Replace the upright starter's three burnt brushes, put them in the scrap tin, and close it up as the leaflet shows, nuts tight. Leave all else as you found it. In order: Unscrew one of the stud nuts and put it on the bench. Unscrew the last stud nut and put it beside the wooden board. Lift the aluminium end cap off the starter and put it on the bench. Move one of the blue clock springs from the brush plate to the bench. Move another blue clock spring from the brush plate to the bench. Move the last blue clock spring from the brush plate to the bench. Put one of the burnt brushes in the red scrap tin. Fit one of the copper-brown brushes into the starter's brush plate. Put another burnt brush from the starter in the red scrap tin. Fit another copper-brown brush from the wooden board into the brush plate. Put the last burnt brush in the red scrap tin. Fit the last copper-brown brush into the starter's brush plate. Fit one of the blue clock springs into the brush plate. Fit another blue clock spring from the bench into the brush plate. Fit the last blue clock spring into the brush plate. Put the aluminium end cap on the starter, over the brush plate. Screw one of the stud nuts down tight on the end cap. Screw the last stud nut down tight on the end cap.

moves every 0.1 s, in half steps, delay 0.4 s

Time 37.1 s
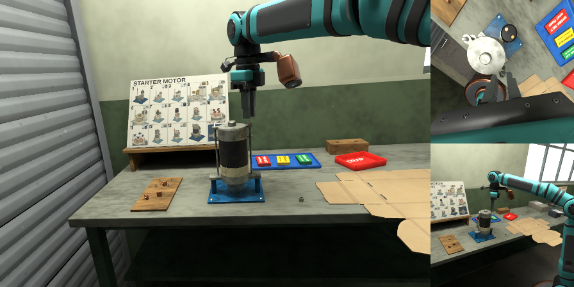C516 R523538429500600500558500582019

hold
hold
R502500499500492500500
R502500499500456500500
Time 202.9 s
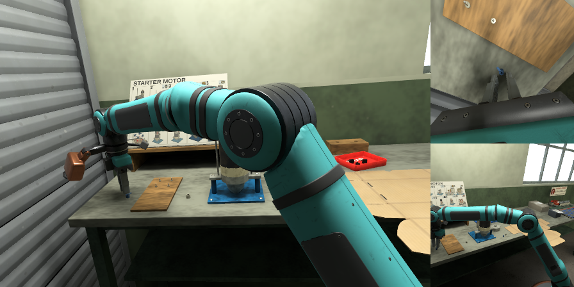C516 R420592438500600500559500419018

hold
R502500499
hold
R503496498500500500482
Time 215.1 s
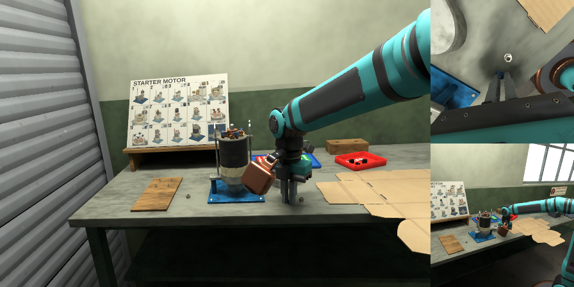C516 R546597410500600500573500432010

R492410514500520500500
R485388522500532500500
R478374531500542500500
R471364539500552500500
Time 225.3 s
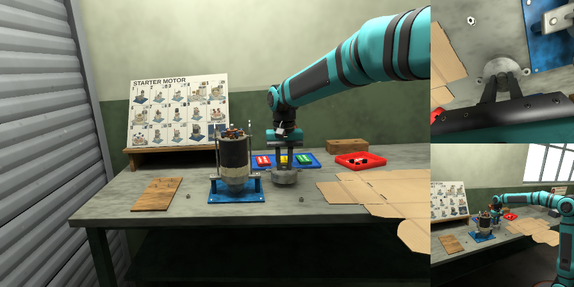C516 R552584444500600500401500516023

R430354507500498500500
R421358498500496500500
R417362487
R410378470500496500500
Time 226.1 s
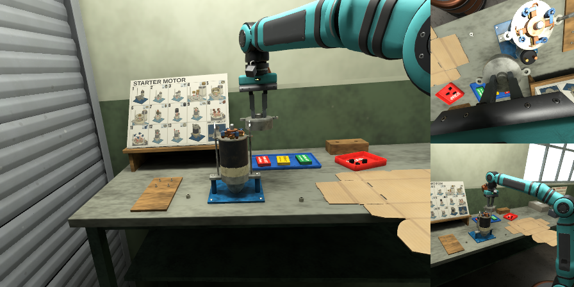C516 R529535445501600500401501513023

R448502444
R470522462500496500500
R488532482
R500540496
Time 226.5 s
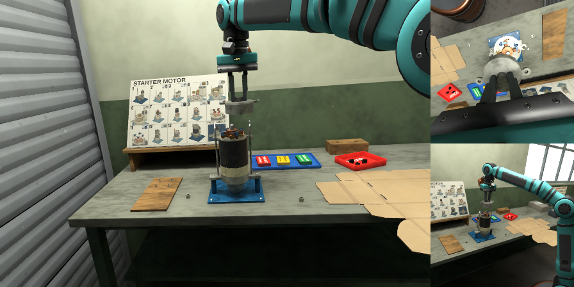C516 R515525436500600500401500510023

R502538499
R501532497
R501522497
hold
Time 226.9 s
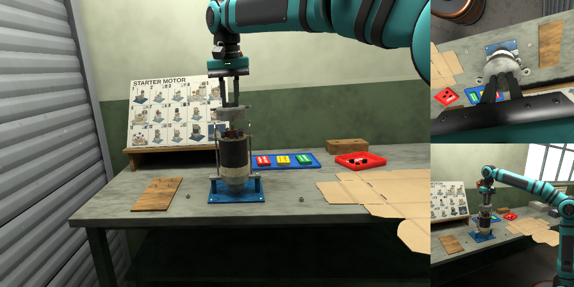C516 R510530430500600500400500508023

hold
hold
hold
hold
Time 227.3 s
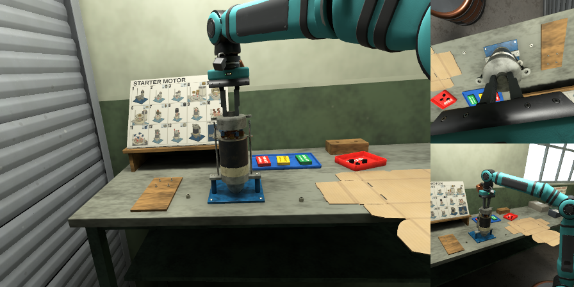C516 R510535430500600500400500508023

R501500497
R502504499
R502508499
R502510499
R501510497
R501510497
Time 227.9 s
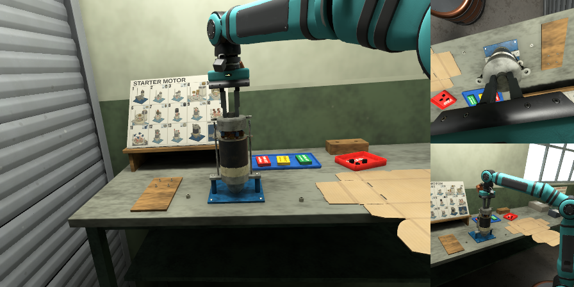C516 R510536430500600500400500508023

R501510497
R501510497
R501508497
R502510499
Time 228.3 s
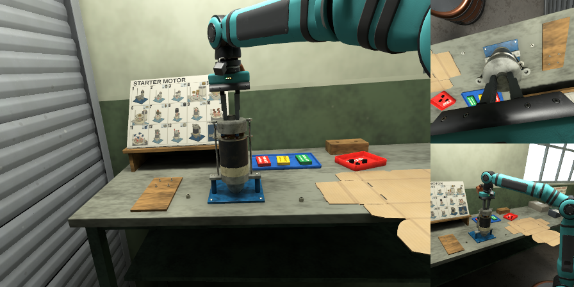C516 R510538430500600500400500508023

R502510499
R502510499
R501508497
hold
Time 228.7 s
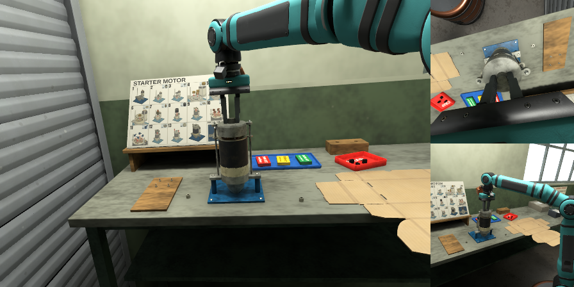C516 R510540430500600500400500508023

R501496497
hold
hold
hold
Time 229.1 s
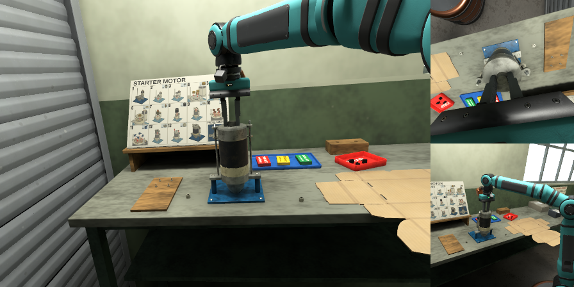C516 R510542430500600500400500508023

hold
hold
R502498499500500500517
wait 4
R499496498
R499494498
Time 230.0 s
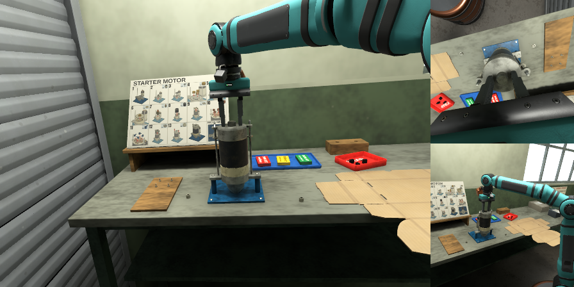C516 R510542430500600500400500508040

R501490497
R501484497
R501470497
R503458498
R516456491
R533464481500496500480
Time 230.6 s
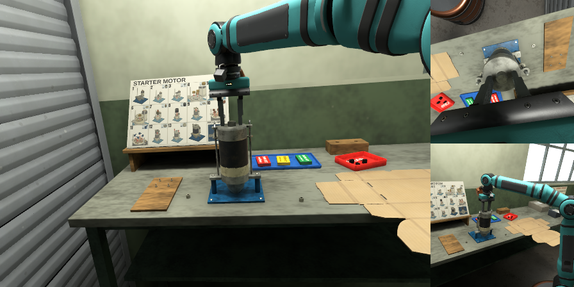C516 R510541430500600500400500508040

R555482467500492500500
R573500459500490500500
R587526454500488500500
R594546450500486500500
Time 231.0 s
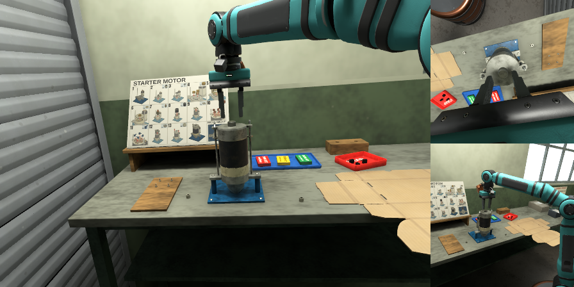C516 R511535430500600500400500508040

R595572452500484500500
R592590456500484500500
R587608463500486500500
R583620468502486499500
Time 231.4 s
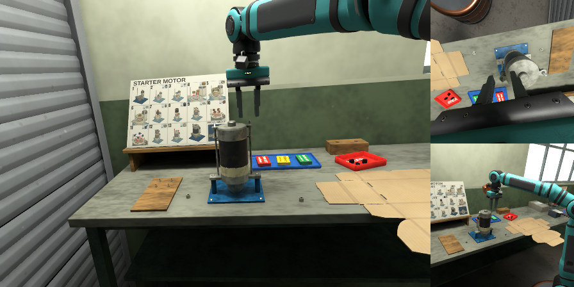C516 R526538422500600500400500500020

R574628472502488499500
R565630477501488497500
R556624485499488498500
R547616490500490500500
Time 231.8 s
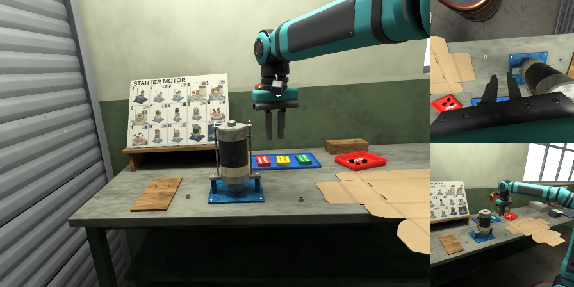C516 R542556415499600500400499491020

R538600495500492500500
R527582499
R515556503502496499500
R506534506
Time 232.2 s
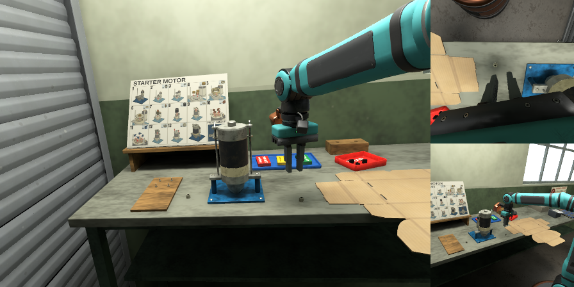C516 R552576413500600499401500484020

R502514503
hold
hold
hold
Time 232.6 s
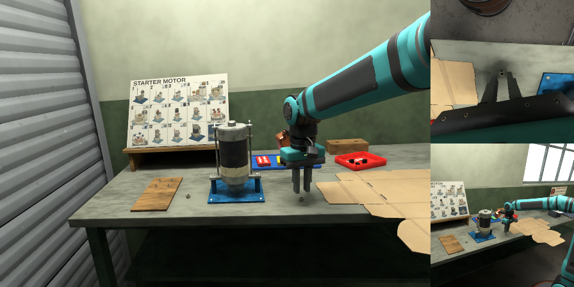C516 R556591413500600500402500481020

R501490497500488500500
R501482497500474500500
R502480495500458500500
R502486495500452500500
R502498495500452500500
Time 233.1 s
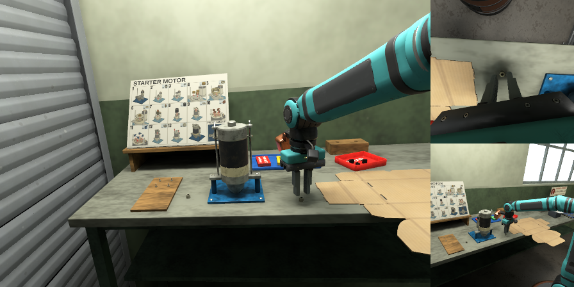C516 R556592413500600500402500481020

R501506497500460500500
R500512500500474500500
R499512503
R499508503
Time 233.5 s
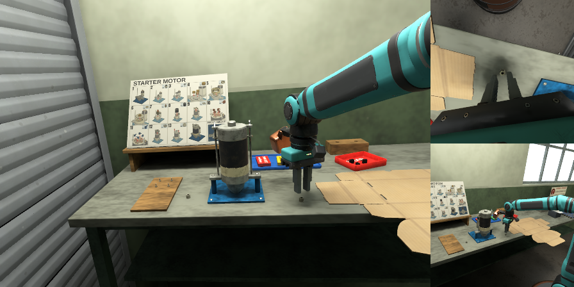C516 R556589413500600500408500461020

R498502501
hold
R499498498
hold
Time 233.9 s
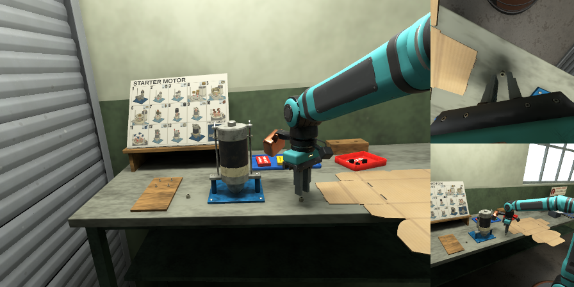C516 R556591413500600500417500444020

hold
R499504498500502500500
R499512498500506500500
R499520498
R499522498500504500500
R499520498
R499514498
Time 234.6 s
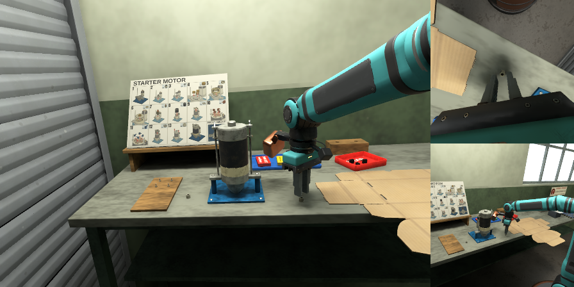C516 R556592413500600500417500444020

hold
hold
hold
R501498497500500500480
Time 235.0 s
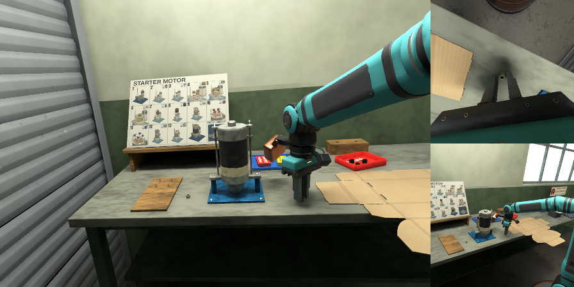C516 R556596413500600500415500447020

hold
hold
hold
hold
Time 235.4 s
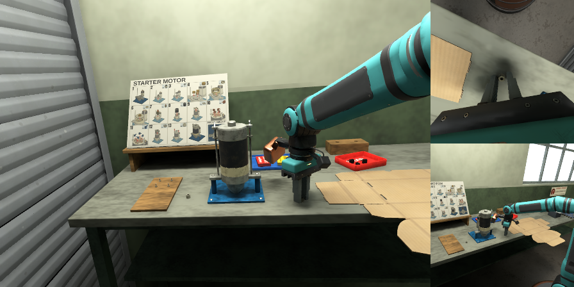C516 R556597413500600500415500447020

hold
R500490500
R500480500
R502466499
R501454497
R499440503500496500500
R496428509500492500500
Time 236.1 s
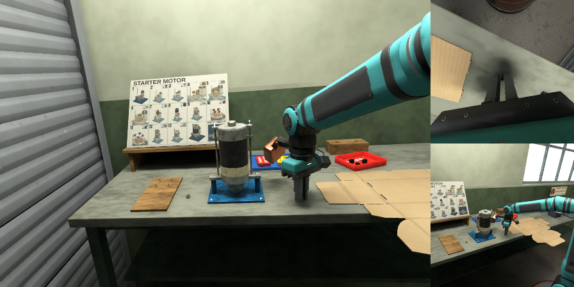C516 R556596413500600500415500447011

R494418515500486500500
R491410521500480500500
R487402526500472500500
R483400528500464500500
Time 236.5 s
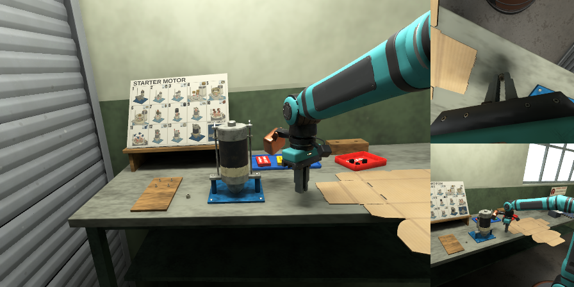C516 R556587414500600500417500445011

R477400529500456500500
R472402527500450500500
R464406527500444500500
R461410524501438502500
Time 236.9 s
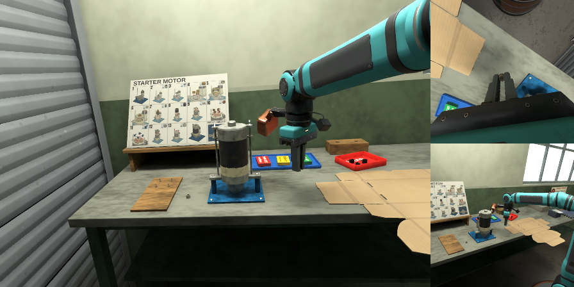C516 R554570418500600500426500433011

R454416524501430502500
R449420519500426500500
R444428518500420500500
R439432514500418500500
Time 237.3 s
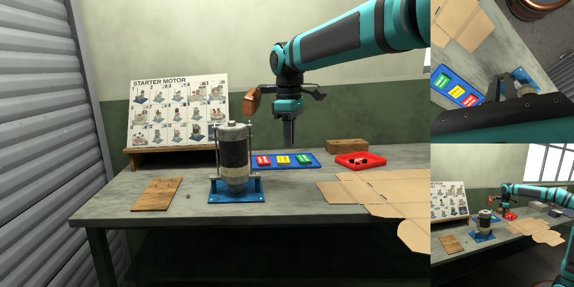C516 R549555423500600500448500414011

R436440513498414501500
R433444512498412501500
R432450510498410501500
R431456508500410500500
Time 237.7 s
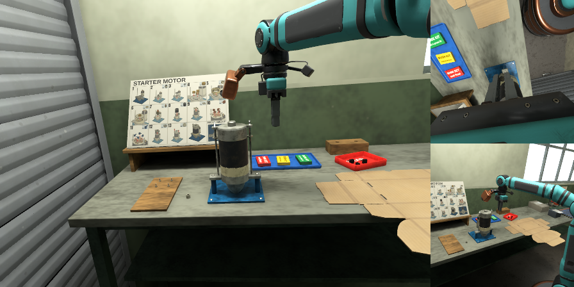C516 R538540427500600501499501400011

R432460506500410500500
R431464504500412500500
R434470505500414500500
R433476503500416500500
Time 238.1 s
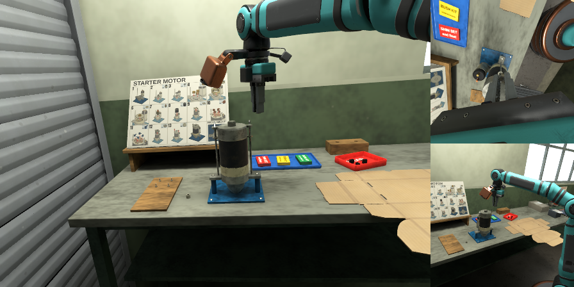C516 R526531429500600500552500415011

R437482503500420500500
R439488502500424500500
R445494501500430500500
R450500500500436500500
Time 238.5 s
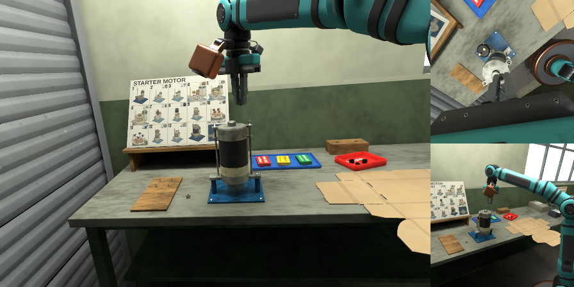C516 R516526430500600500585500448011

R459508500500446500500
R465514499500454500500
R472522499500464500500
R479530500498472501500
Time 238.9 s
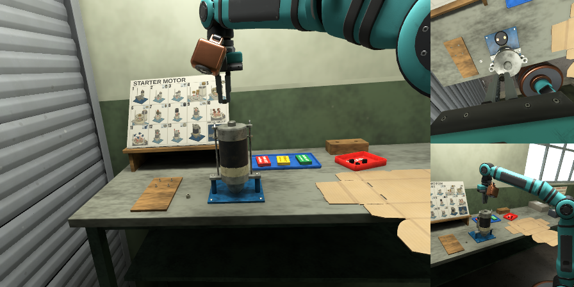C516 R505525431500600500600500492011

R488538500
R496540497
R501534497
R503524496
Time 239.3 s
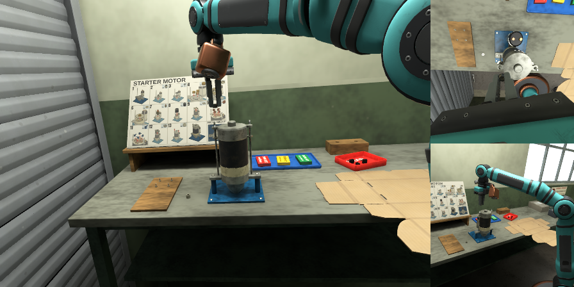C516 R498528431500600500598500520011

hold
R502504499
hold
hold
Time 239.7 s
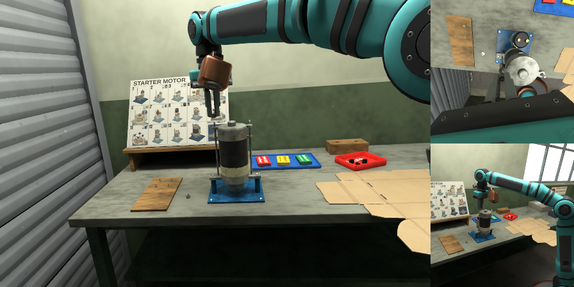C516 R497535431500600499597500524011

R501500497
R501504497
R502508499
R501508502
R500506500
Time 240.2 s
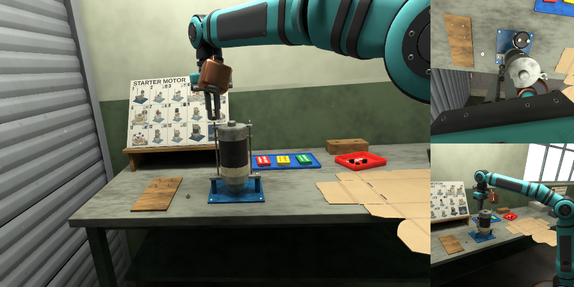C516 R497536431500600499597500524011

R498502497
R500502496
R502500495
R503502496501498502500
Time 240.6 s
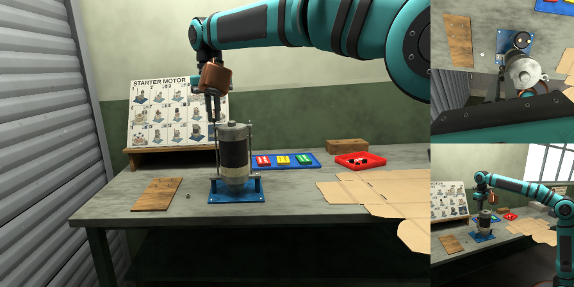C516 R497538431500600499597500524011

R503498498
R503498501
R501498502
R500502500
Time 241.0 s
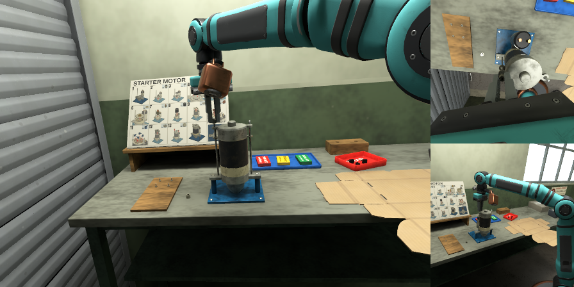C516 R497539431500600500597500524011

R501504497
R501508497
R501510497
R501508497
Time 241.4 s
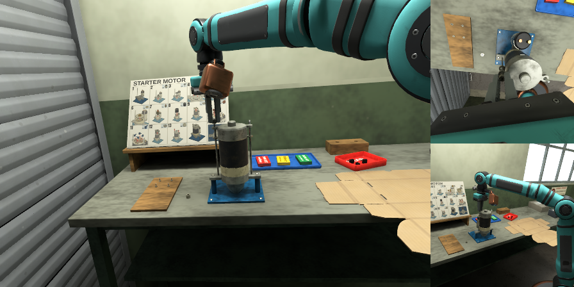C516 R497539431500600500597500525011

R501504497
hold
hold
R501502497500546500500
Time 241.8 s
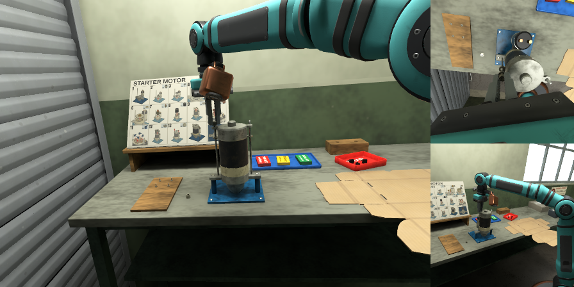C516 R498540431500600500597500525011

R499500498500590500500
R499500498500624500500
R499500498500630500500
R499500498500632500500
R499500498500632500500
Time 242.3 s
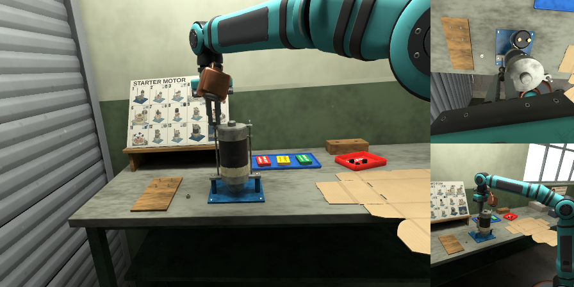C516 R498540431500600500599500512011

R499500498501632502500
R499500498501632502500
R499500498501632502500
R500500500501632502500
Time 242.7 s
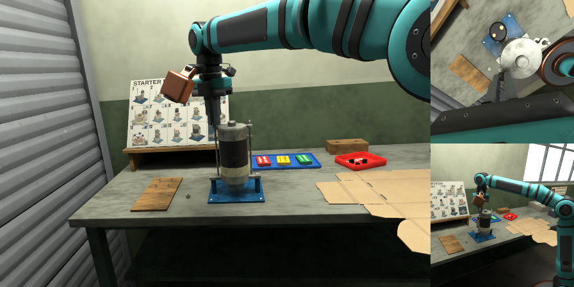C516 R497540431501600500578500437011

R500500500501632502500
R500500500500632500500
R500500500500632500500
R500500500502632499500
